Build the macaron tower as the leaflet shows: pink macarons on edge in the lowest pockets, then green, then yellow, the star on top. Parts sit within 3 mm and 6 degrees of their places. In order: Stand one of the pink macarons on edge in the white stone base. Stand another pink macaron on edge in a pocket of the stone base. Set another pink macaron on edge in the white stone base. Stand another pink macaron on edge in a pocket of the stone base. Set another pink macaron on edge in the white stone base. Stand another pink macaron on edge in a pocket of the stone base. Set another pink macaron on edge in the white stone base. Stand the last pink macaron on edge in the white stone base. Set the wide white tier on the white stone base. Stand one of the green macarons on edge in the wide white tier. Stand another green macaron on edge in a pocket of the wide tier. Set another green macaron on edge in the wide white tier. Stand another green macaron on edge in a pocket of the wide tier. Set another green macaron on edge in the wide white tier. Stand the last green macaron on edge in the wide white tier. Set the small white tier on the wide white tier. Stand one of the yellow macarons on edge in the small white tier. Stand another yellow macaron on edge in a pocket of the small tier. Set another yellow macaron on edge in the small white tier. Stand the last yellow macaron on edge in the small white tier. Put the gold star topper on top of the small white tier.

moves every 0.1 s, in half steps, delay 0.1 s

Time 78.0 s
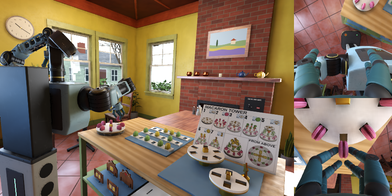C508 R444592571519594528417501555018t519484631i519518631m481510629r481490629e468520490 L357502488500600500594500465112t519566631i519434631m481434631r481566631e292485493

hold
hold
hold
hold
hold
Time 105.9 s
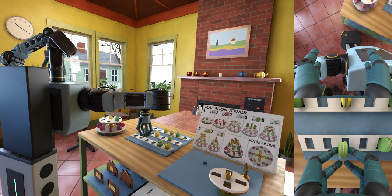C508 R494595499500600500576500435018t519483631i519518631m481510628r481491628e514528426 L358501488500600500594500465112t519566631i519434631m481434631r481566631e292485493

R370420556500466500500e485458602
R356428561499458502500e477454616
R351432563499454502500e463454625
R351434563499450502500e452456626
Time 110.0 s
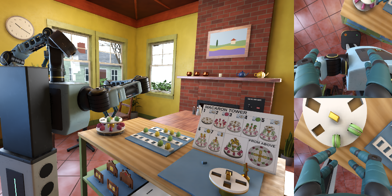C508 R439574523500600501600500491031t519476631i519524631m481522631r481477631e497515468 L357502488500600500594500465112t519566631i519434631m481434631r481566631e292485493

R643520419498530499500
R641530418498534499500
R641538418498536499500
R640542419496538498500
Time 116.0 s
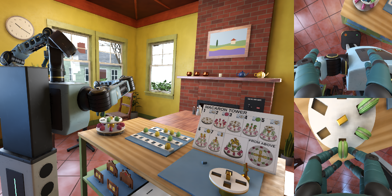C508 R411578540500600499545499411018t519483631i519517631m481511628r481490629e468516489 L357501488500600500594500465112t519566631i519434631m481434631r481566631e292485494

hold
R499500497
hold
hold
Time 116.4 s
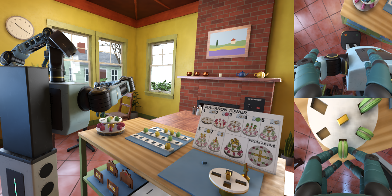C508 R411579540500600500545500411018t519483631i519517631m481511628r481490629e468516489 L357502488500600500594500465112t519566631i519434631m481434631r481566631e292485494

hold
R504500497
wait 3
R502512496
R502526496
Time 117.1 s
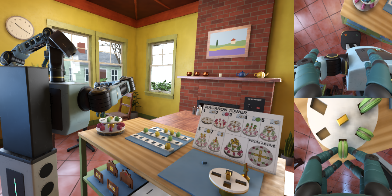C508 R411579540500600500545500411018t519483631i519517631m481511628r481490629e469517489 L357502488500600500594500465112t519566631i519434631m481434631r481566631e292485494

R502530496
R501526498
R501518498
Rt500504499i500493498
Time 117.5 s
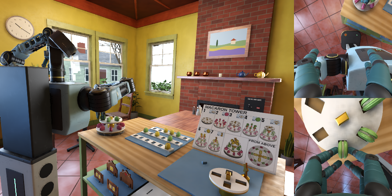C508 R412584540500600500545500411018t519483631i519517631m481511628r481490629e469519490 L357502488500600500594500465112t519566631i519434631m481434631r481566631e292485494

Rt500501500i500498500
Rt500499500i500501500m500501500r500499500
R502496496t500497500i500503500m500503500r500496500
R501490498t500495500i500505500m500506501r500494501
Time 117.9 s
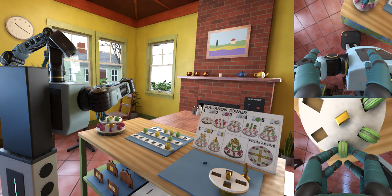C508 R411585540500600500545500411020t519482631i519519631m481511628r481489629e469519490 L357502488500600500594500465112t519566631i519434631m481434631r481566631e292485494

R501468498t500494500i500505500m500509502r500491502
R508446497500498500500t500496500m500509502r500491502
R538436496i500502500
R577440493500494500500m500505501r500495501
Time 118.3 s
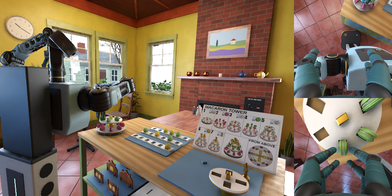C508 R412579540500600500546500411031t519476631i519523631m481520630r481481630e470516488 L357502488500600500594500465112t519566631i519434631m481434631r481566631e292485494

R623460494500490500500
R658482491498484499500e598494441
R678498492498480499500e600502433
R686506489498476499500r500499500
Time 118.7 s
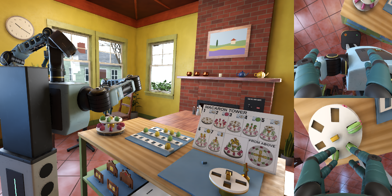C508 R432573539499600500551500414031t519476631i519524631m481523631r481477631e485514480 L357502488500600500594500465112t519566631i519434631m481434631r481566631e292485494

R684518488500474500500
R681536489501474498500
R677558489499474497500
R670576490499476497500
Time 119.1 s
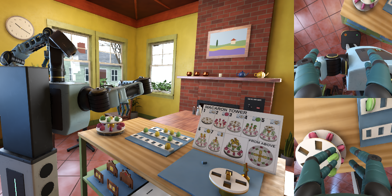C508 R463576538499600500563501423031t519476631i519524631m481523631r481477631e499519468 L357501488500600500594500465112t519566631i519434631m481434631r481566631e292485494

R658582491499478497500
R642580492501482498500
R614564491501486498500
R583548494
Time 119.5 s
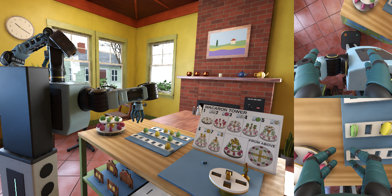C508 R489590537499600500572501431031t519476631i519524631m481523631r481476631e504526462 L358501488500600500594500465112t519566631i519434631m481434631r481566631e292485494

R547528494
hold
hold
hold
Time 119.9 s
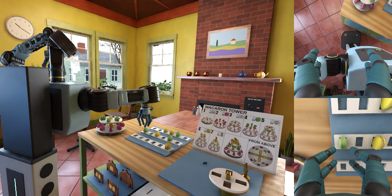C508 R497594536499600500574500433031t519476631i519524631m481523631r481476631e505527461 L358501488500600500594500465112t519566631i519434631m481434631r481566631e292485494

hold
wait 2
R497498501
hold
hold
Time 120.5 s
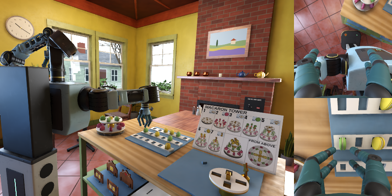C508 R497594536500600500574500433031t519476631i519524631m481523631r481476631e505527461 L358501488500600500594500465112t519566631i519434631m481434631r481566631e292485494

hold
hold
R499520497e496500507
R497542496
R496554498
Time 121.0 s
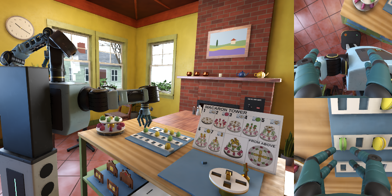C508 R497597536500600500574500433031t519476631i519524631m481523631r481476631e504528461 L358501488500600500594500465112t519566631i519434631m481434631r481566631e292485494

R499550497t500505500i500494500m500496500r500505500
R498538499501498498500
R499526497m500496500r500505500
R499516497t500505500i500495500m500496500r500505500
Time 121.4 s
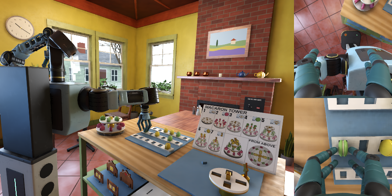C508 R497605536500600500575500433022t519481631i519519631m481520631r481481631e504530462 L358501488500600500594500465112t519566631i519434631m481434631r481566631e292485494

R499506497500500500500t500502500i500499500m500498500r500501500
Rt500503499i500494498m500496499r500505498
R498496499t500504498i500491496m500493497r500507497
R500476500m500494498
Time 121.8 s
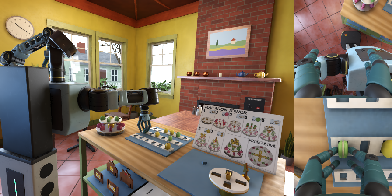C508 R497606536500600500575500433019t519482631i519517631m481516630r481485630e504531463 L358501488500600500594500465112t519566631i519434631m481434631r481566631e292485494

R496450500500502500500t500505498i500491497m500494498r500506498
R469422505500510500500
R436406513500522500500i500492498m500498500r500502500
R399402524500540500500t500505499
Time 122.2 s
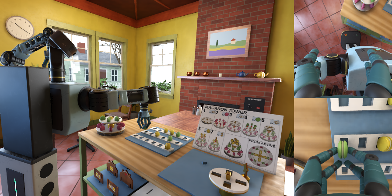C508 R493595537500600500571500430018t519482630i519517631m481511628r481491628e504527463 L358501488500600500594500465112t519566631i519434631m481434631r481566631e292485494

R372408533500556500500
R356414539500570500500
R351418540500578500500
R350424542500586500500e421458570
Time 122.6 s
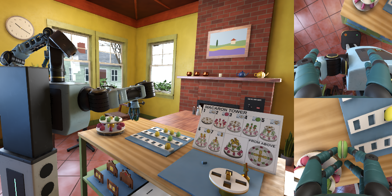C508 R470580544501600500541500409018t519482631i519517631m481510629r481491628e496520472 L358501488500600500594500465112t519566631i519434631m481434631r481566631e292485494

R347434543499590502500e407460572
R345454544499592502500
R342472545502590501500
R342492545502584501500
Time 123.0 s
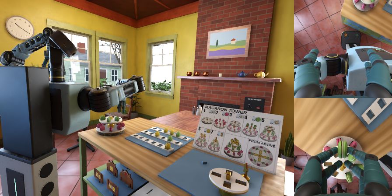C508 R444571552500600499489499401018t519482631i519517631m481510629r481491628e479515484 L357501488500600500594500465112t519566631i519434631m481434631r481566631e292485494

R343506543502576501500
R354520538502564501500
R372530533502550501500
R412536521502532501500
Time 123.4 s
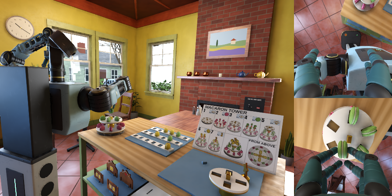C508 R419574559500600499452499412018t519482631i519517631m481510629r481491628e457517492 L357502488500600500594500465112t519566631i519434631m481434631r481566631e292485494

R447538512
R480528504
R496516500
hold
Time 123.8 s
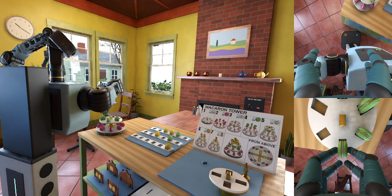C508 R412579561500600499446499416018t519482631i519517631m481510629r481491628e450521494 L357501488500600500594500465112t519566631i519434631m481434631r481566631e292485494

hold
hold
hold
hold
R504498495
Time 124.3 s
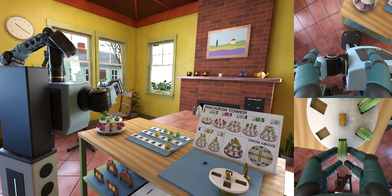C508 R412579561500600500446500416018t519482631i519517631m481510629r481491628e450521494 L357502488500600500594500465112t519566631i519434631m481434631r481566631e292485494

R504498495
hold
hold
hold
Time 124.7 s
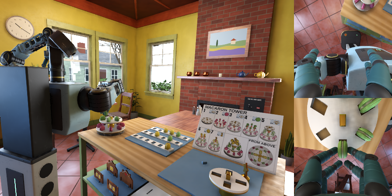C508 R413579560500600500446500416018t519482631i519517631m481510629r481491628e450521494 L357502488500600500594500465112t519566631i519434631m481434631r481566631e292485494

R502512496
R499526497503500499500
R499530497
R499526497
R502518496
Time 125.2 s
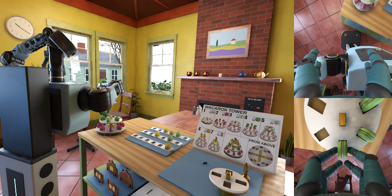C508 R412583560500600500446501416018t519482631i519517631m481510629r481491628e451522494 L357502488500600500594500465112t519566631i519434631m481434631r481566631e292485494

R502512496t500504499i500494498
Rt500501500i500498500
R501498498t500499500i500501500m500501500r500499500
R501494498t500497500i500503500m500504500r500497500
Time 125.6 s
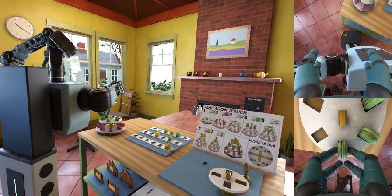C508 R412585560500600501446501416019t519482631i519517631m481510629r481491628e451523494 L357502488500600500594500465112t519566631i519434631m481434631r481566631e292485494

R501490498t500495500i500505500m500506501r500494501
R502470496t500494500i500506500m500509502r500490502
R507450495t500497500i500504500m500509502r500490502
R529436485500506500500m500507501r500491502
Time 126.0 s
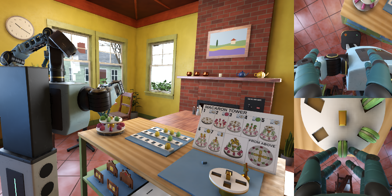C508 R412582561500600501446501416029t519476631i519522631m481517630r481484630e451521494 L357502488500600500594500465112t519566631i519434631m481434631r481566631e292485494

R557438475500512500500m500505501
R599458457501524503500
R634478445501536503500r500498500
R656492436502546505500
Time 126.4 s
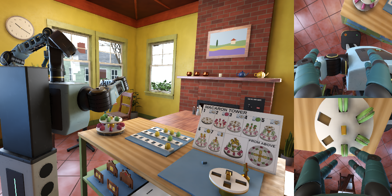C508 R423573556500600502439501421031t519476631i519523631m481522631r481478631e467515489 L357502488500600500594500465112t519566631i519434631m481434631r481566631e292485494

R665500432502554505500m500501500r500499500
R666504430502562505500e629484410
R666508430503568504500e616492401
R666516430503572504500e602500396
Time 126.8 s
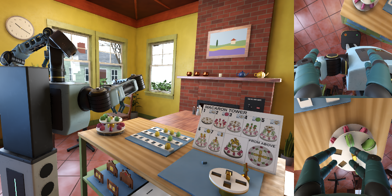C508 R450573546498600505417501444031t519476631i519523631m481523631r481477631e491512474 L357501488500600500594500465112t519566631i519434631m481434631r481566631e292485494

R668524431504574502500
R668532431505576503500
R667536428506578501500
R665540427506578501500
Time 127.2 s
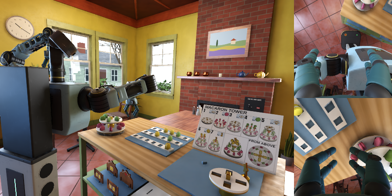C508 R478577535499600509401500484031t519476631i519523631m481523631r481477631e505515456 L357501488500600500594500465112t519566631i519434631m481434631r481566631e292485494

R663540426504576500500
R661542426505574498500
R661540426505570498500e525526412
R662542424504566495500
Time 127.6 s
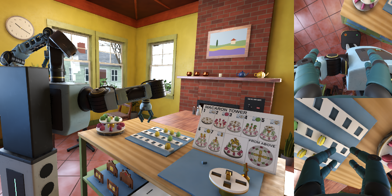C508 R506584523503599513404499527031t519476631i519523631m481523631r481477631e512520439 L358501488500600500594500465112t519566631i519434631m481434631r481566631e292485494

R660540425504560495500
R649538428504552495500
R635534435502544496500
R605526449502532496500
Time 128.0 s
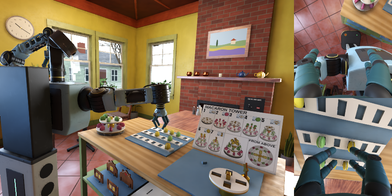C508 R532590511508599514418499557031t519476631i519523631m481523631r481477631e514525429 L358501488500600500594500465112t519566631i519434631m481434631r481566631e292485494

R576518464500520496500
R542510478500510496500
R519504489
R504500495501502498500
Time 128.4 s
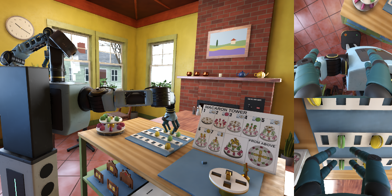C508 R545594506511599513425500566031t519476631i519523631m481523631r481477631e514526427 L358501488500600500594500465112t519566631i519434631m481434631r481566631e292485494

hold
hold
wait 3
R493498501
hold
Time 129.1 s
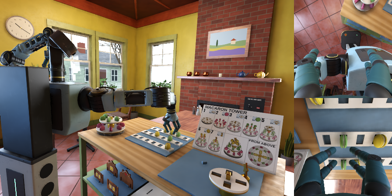C508 R545594505512598513426500567031t519476631i519523631m481523631r481477631e514526427 L358501488500600500594500465112t519566631i519434631m481434631r481566631e292485494

hold
hold
hold
R498520499
R498540499500502500500
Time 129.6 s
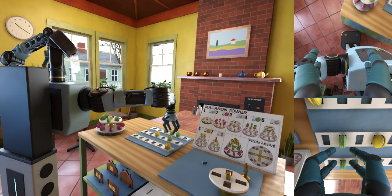C508 R544594506512598513426500567031t519476631i519523631m481523631r481477631e514526427 L358501488500600500594500465112t519566631i519434631m481434631r481566631e292485494

R499552497
R498548499t500505500i500495500m500495500r500505500
R499538497
R499526497i500495500m500495500
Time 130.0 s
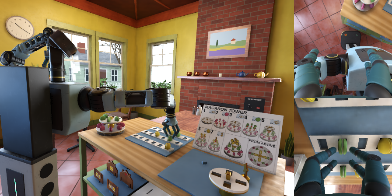C508 R545603506511599513426500567025t519480631i519521631m481521631r481480631e514528429 L358501488500600500594500465112t519566631i519434631m481434631r481566631e292485494

Rt500505500i500495500m500495500r500505500
R498504499t500502500i500496499m500496499r500504499
Rt500505498i500491497m500492497r500508497
R498496499e498490504
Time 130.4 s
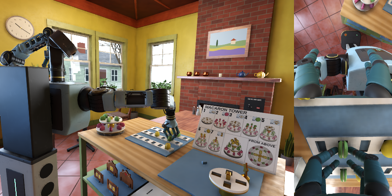C508 R545605506512598513426500568019t519482631i519518631m481515630r481485630e514528429 L358501488500600500594500465112t519566631i519434631m481434631r481566631e292485494

R498474499t500506498i500491497m500493498r500506498e500488500
R492448503m500496499
R464428518500496500500
R430422537500492500500
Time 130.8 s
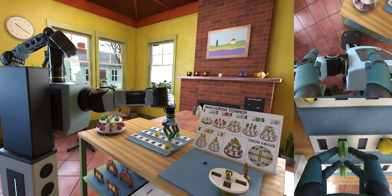C508 R543598507512598513426500567018t519483630i519517631m481509628r481490628e514526428 L358501488500600500594500465112t519566631i519434631m481434631r481566631e292485494

R390430560500486500500
R365442576500482500500
R349452584498476499500e487466572
R344456586500472500500e482464582
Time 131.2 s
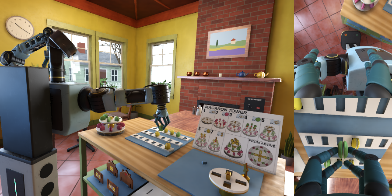C508 R523588518511598514420500560018t519483630i519517631m481509628r481491628e513522435 L358501488500600500594500465112t519566631i519434631m481434631r481566631e292485494

R342458585499470502500e475464588
R340460584499468502500e467468595
R340460584499466502500e457468601
R340460586502466501500
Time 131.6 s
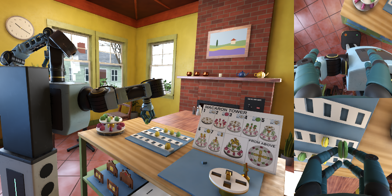C508 R497581533509599515410501544018t519483630i519517631m481509628r481491628e508516450 L358501488500600500594500465112t519566631i519434631m481434631r481566631e292485494

R340458586502466501500
R340460586501466503500
R340466586501466503500
R340474586501468503500
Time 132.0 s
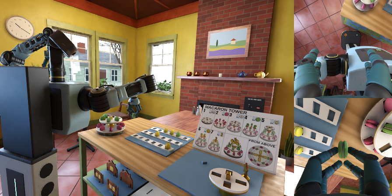C508 R471575548505599516403501526018t519483630i519517631m481509628r481491628e497512468 L358501488500600500594500465112t519566631i519434631m481434631r481566631e292485494

R339486588502470501500
R338494585502474501500
R347504581502478501500
R363510571504482502500
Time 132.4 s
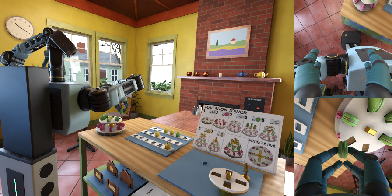C508 R444573562503599516401501511018t519483630i519517631m481509628r481491628e477514485 L357501488500600500594500465112t519566631i519434631m481434631r481566631e292485494

R401524552504488502500
R440532531
R473526514
hold
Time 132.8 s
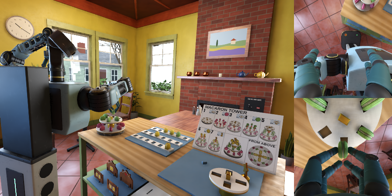C508 R431577569501599516400500506018t519483630i519517631m481509628r481491628e463519491 L357502488500600500594500465112t519566631i519434631m481434631r481566631e292485494

hold
hold
hold
hold
R504500497
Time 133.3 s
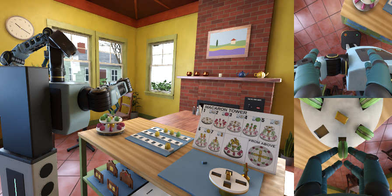C508 R430578570501599517400500506018t519483630i519517631m481509628r481491628e463519491 L357502488500600500594500465112t519566631i519434631m481434631r481566631e292485494

R504500495
R504500495
hold
R504498497
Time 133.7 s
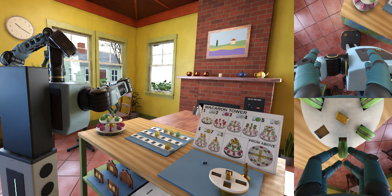C508 R431578570501599517400500506018t519483630i519517631m481509628r481491628e464519491 L357502488500600500594500465112t519566631i519434631m481434631r481566631e292485494

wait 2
R501512498
R501526498
R501530498
R501526498
